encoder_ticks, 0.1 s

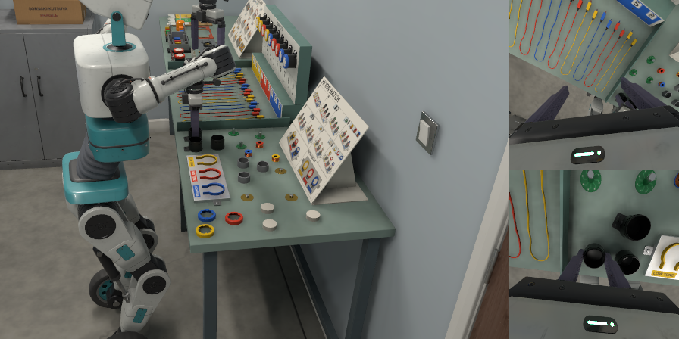R joints 107 -9 -110 94 106 -67 105, 330 101 28, 0 0 -100, -15 -99 0, 50. L joints 145 50 -127 94 -57 97 -116, 434 314 272, -1 -1 -100, 50 -87 0, 128. Torso joints 343. Base. Camera -80 -1683 937, 30 81 -50, 95 -32 5
3264,1951,794,3122,3257,1284,3242,50,3697,2619,603,3115,1399,3153,732,128,343,0,0,2048

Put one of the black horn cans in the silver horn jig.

3276,1958,809,3125,3268,1270,3238,40,3698,2619,603,3115,1399,3153,732,128,343,0,0,2048
